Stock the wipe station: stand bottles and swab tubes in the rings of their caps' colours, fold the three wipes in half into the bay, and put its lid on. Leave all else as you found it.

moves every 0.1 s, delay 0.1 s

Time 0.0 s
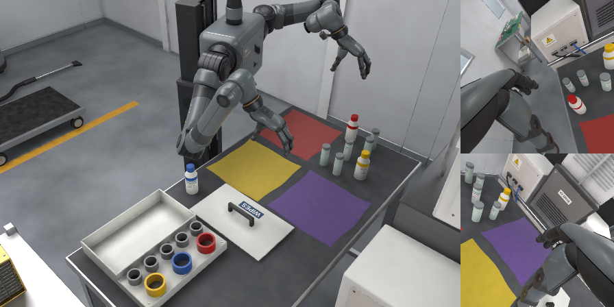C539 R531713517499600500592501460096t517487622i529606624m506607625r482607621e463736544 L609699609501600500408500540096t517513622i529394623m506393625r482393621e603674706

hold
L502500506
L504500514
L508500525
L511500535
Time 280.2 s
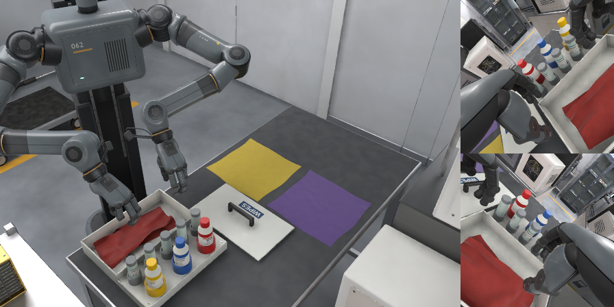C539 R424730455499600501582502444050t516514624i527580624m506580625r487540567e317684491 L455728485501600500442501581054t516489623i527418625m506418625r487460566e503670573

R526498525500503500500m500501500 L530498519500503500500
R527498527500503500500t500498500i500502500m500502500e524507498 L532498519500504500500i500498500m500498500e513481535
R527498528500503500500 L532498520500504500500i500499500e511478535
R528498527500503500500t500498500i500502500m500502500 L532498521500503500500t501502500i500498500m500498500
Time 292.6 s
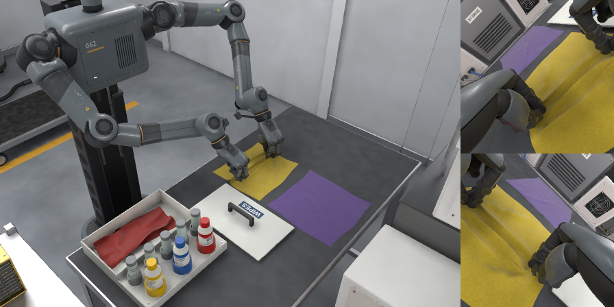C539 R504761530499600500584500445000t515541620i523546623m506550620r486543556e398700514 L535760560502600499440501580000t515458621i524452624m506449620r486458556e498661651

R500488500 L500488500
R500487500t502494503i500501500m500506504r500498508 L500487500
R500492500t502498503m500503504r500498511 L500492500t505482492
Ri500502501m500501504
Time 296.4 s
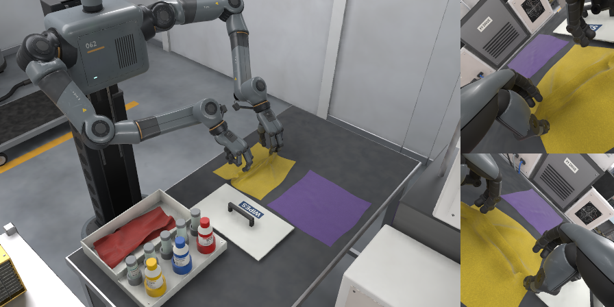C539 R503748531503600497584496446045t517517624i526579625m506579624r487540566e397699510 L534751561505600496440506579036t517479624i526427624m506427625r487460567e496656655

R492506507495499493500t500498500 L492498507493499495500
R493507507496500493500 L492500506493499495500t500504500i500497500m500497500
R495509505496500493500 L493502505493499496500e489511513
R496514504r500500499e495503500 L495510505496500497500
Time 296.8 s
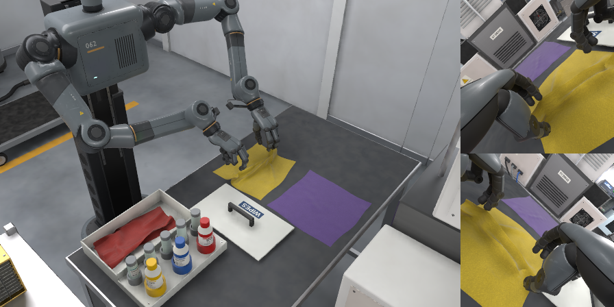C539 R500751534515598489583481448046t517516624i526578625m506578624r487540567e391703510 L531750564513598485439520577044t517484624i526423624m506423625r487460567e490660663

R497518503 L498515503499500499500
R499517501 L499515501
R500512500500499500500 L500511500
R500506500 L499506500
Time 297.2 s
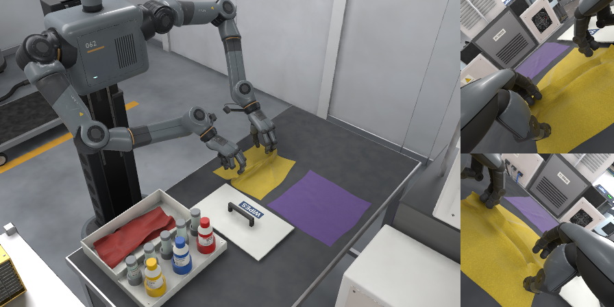C539 R499757535517598488583479448046t517515624i526578625m506578624r487540566e391704511 L530755565515597483440522576046t517485624i526422624m506422625r487460567e489665663

hold
hold
hold
hold
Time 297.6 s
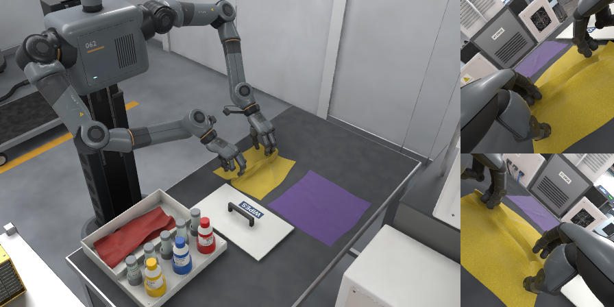C539 R499759535518598488583479449046t517515624i526578625m506578624r487540566e391704511 L530757565515597483440522576046t517485624i526422624m506422625r487460567e488667663

hold
L500500500
R500501499 L500501500
hold
R500502500 L500502500
hold
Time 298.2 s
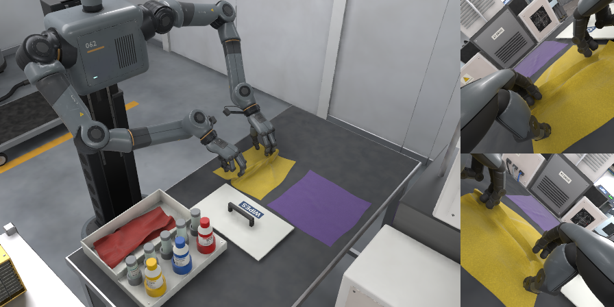C539 R499759535518598488583479449046t517515624i526578625m506578624r487540566e391704512 L530757565515597483440522576046t517485624i526422624m506422625r487460567e488667663

R499502500 L500501500
L500501500
R499501500 L499501500
R498501502 L497501503
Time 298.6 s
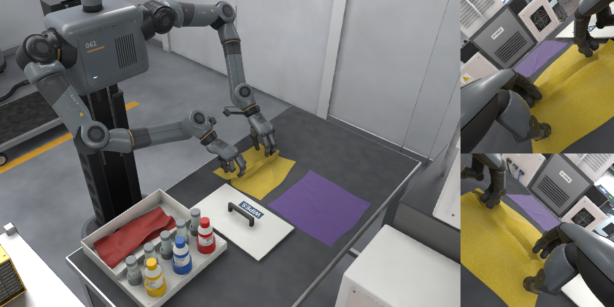C539 R499760535518598488583479449046t517515624i526578625m506578624r487540566e391705512 L530758565515597483440522576046t517485624i526422624m506422625r487460567e488668663

R496502504 L494502505
R495501505 L493502506
R495501505 L492501506
R495502504 L493500506
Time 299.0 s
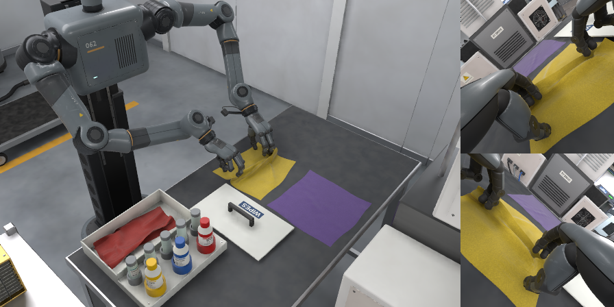C539 R497760537518598488583479449045t517516624i526578625m506578624r487540566e390705512 L527758567515597483440522576046t517485624i526422624m506422625r487460567e487668665

R495502504 L493501507
R494501505t500497500 L493502507
R494501505t500496500 L493502507
R495501505t500495500 L492502507
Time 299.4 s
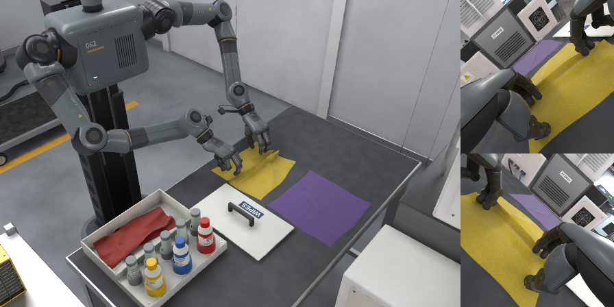C539 R495760539518598488583479449043t517519623i526578625m506578624r487540566e388706512 L524759569515597483440522577043t517482623i526422624m506422625r487460567e485667667

R495501505t500494500 L492501507
R495501505 L493501507
R495501505t500494500 L493501507t500504501
R495501505 L492501507t500505501
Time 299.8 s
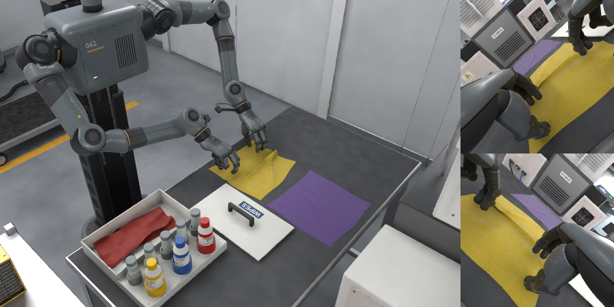C539 R493760541518598488583479449044t517517623i526578625m506578624r487540566e387707512 L521759573515597483440522577043t517481623i526422624m506422625r487460567e483666670

R494501505t500494501 L492501507
R494501505 L493502507t500506500
R495501505 L493502506
R497502503 L495502504t500507500
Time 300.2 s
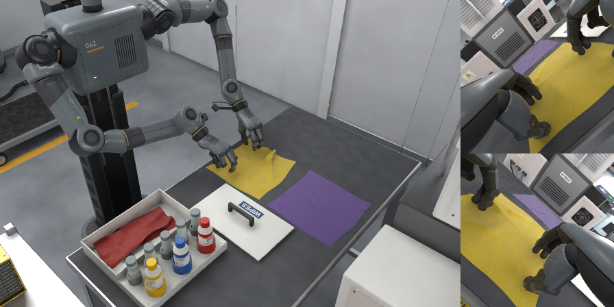C539 R491760542518598488583479449045t517516624i526578625m506578624r487540566e386708512 L518759575515597483440522577044t517482624i526422624m506422625r487460567e481665671

Rt500494500
hold
Lt500507500
L499502501
L497501503t500507500
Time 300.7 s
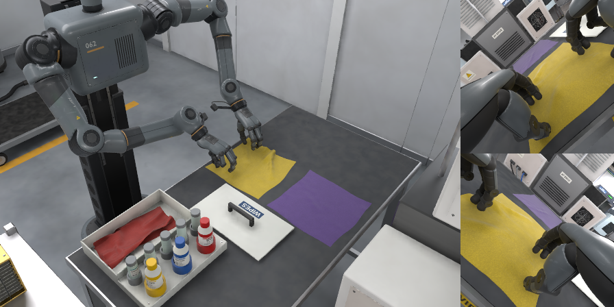C539 R491760543518598488583479449045t517516623i526578625m506578624r487540566e386708513 L518759576515597483440522577045t517484623i526422624m506422625r487460567e481665672

L496501504
Rt500493501 L495501504
L495502505
L495502505
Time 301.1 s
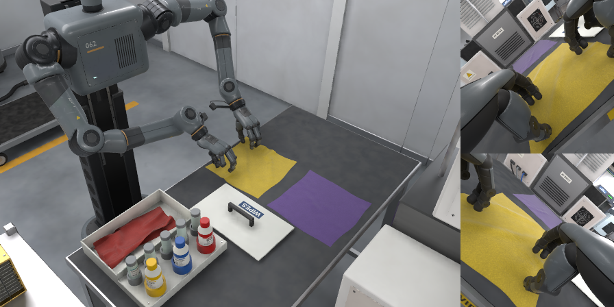C539 R491760543518598488583479449045t517516624i526578625m506578624r487540566e386708513 L516759577515597483440522577047t517486623i526422624m506422625r487460567e480664673

R499502501 L495501504
L496501503
hold
Rt501493500 Lt499503501
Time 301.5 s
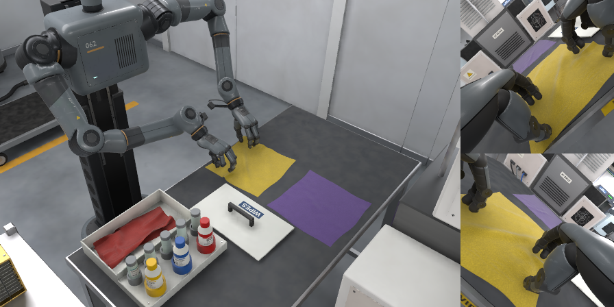C539 R491760543518598488583479449045t517516624i526578625m506578624r487540566e386708513 L514759578515597483440522577047t517486623i526422624m506422625r487460567e479664674

hold
R500501501 L500501500
R500497501 L501496500t500502500
R502491500t500493499 L502491499
R505487496500501501500t499500499 L506487496501500500500t500499500
R508487493502501502500t499505500 L509487492502500501500t500497500
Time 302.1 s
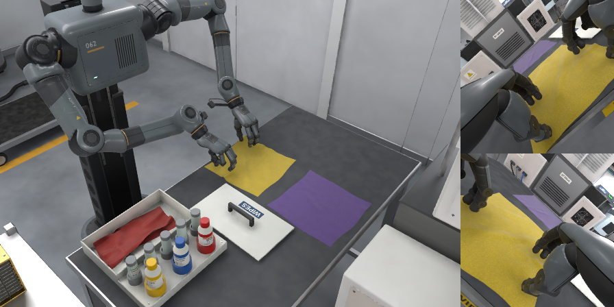C539 R491758543517598488583479449052t517509624i526578625m506578624r487540566e386708512 L515756578514598483440522577049t517488624i526422624m506422625r487460567e480660673

R511492491504500505500 L513492487504501504500
R512497489505500507500t500504500 L517498484507501506500
R513500488505501508500 L520501483508501506500
R514502487504501508500 L520502483508501505500
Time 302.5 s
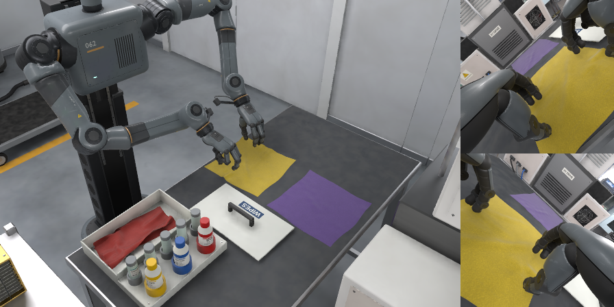C539 R495755539511599493584487447047t517514624i526578625m506578624r487540566e389706512 L520753574509599489439514578046t517485624i526422624m506422625r487460567e486656668

R513502488504501507500 L518501484507501505500
R511501489504501506500 L515500486506501504500
R507500493503500504500 L511500489505500503500
R505500495502500503500e507494498 L507500492503500502500
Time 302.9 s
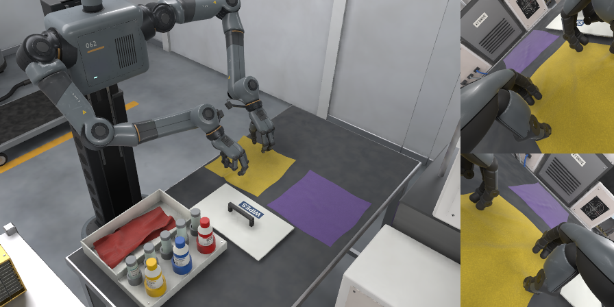C539 R500756534499600500584501446046t517516623i526578625m506578624r487540566e396702514 L528754567501600500440500580046t517485624i526422624m506422625r487460567e495655657

Re504496498 L504500496502500501500
hold
hold
hold
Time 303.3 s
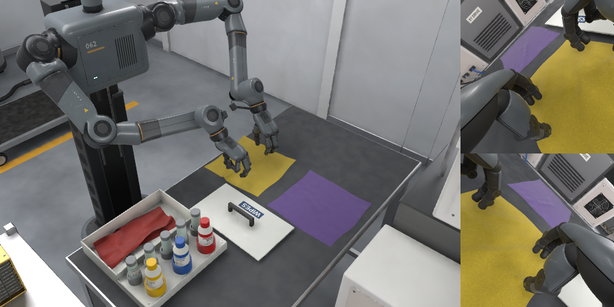C539 R501756533497600501584503446046t517516623i526578625m506578624r487540566e397701514 L530754565499600503440497580046t517485624i526422624m506422625r487460567e496655655

R501501500t500494500i501506500m500506500 L500501500499500500500t500505500i501494501m500494500
R502503500499499499500t500497500i500503500m500503500 L501502500498499499500t500502500i500497501m500497500
R503504501499498498500t500493500i501507500m500507500 L501503500498498498500t500507500i501493500m500493500
R503504501499497497500t500498500i500502500m500502500 L501504501498497498500t500502500i500498500m500498500
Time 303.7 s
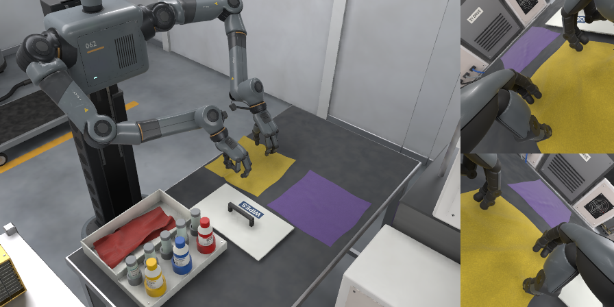C539 R502757533497600500584502446053t517512623i527581625m506581624r487540566e398701514 L530755565500600502439499580053t517488624i527418625m506419625r487460567e495656656

R502504501499497497500t500494500i501506500m500506500 L502504501498497499500t500506500i501494500m500494500
R502504501498498498500t500498500i500502500m500502500 L502504501498497499500t500503500i500498500m500497500
R503504501498498498500t500495500i500504500m500505500 L502504501498498498500t500505500i500496500m500495500
R504504502499497498500t500498500i500502500m500502500 L502504501497498498500i500497500
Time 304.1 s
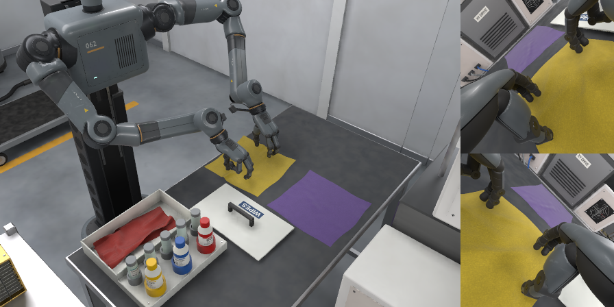C539 R503759534501600498586498449063t517507623i527587625m506587624r487540566e397701514 L531757566502600499436502577063t516493624i527413625m506413625r487460567e494659657

R503504502499498498500t500497500i500503500m500503500 L502504501498498499500
R502502501499499498500 L501502500499498499500
hold
hold
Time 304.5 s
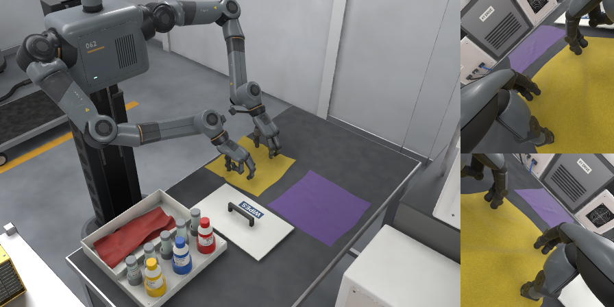C539 R505760534504600496588495452069t517504623i527590625m506590624r487540566e397701515 L532758566504600496434506575069t516496624i527410625m506410625r487460567e493662658

L500500500
hold
hold
R500501500 L500501500
hold
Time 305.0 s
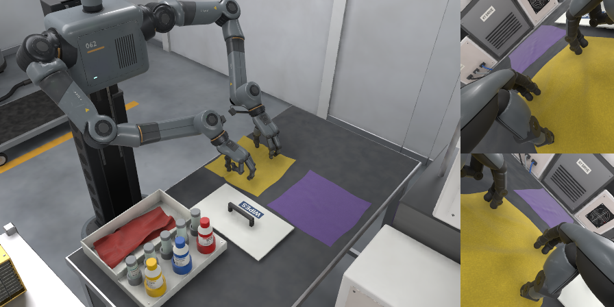C539 R505760534504600496588495452069t517504623i527590625m506590624r487540566e397701515 L532758566505600496434506575069t516496624i527410625m506410625r487460567e493662658

R500501500 L499501500
R500501500 L499502500
R499501500 L500502500
R499501500
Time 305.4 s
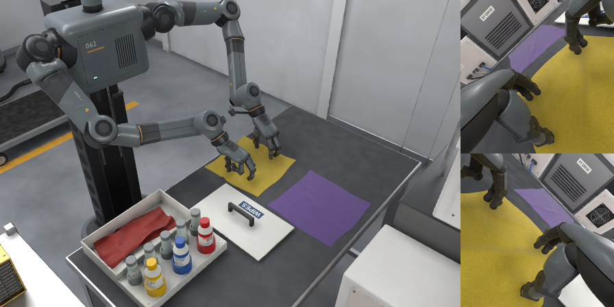C539 R505761534504600496588495452069t517504623i527590625m506590624r487540566e397701515 L532759566505600496434506575069t516496624i527410625m506410625r487460567e493663658

R500502500 L500501500
hold
R500501500 L500502500
R500501500
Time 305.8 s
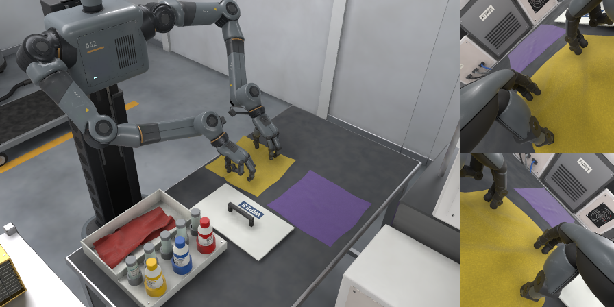C539 R505761534504600497588495452069t517504623i527590625m506590624r487540566e397701515 L532759566505600496434506575069t516496624i527410625m506410625r487460567e493663658

R501501499 L501501499
R503501498 L503501497
R504501497 L504501497
R504501496 L504501497t501499500
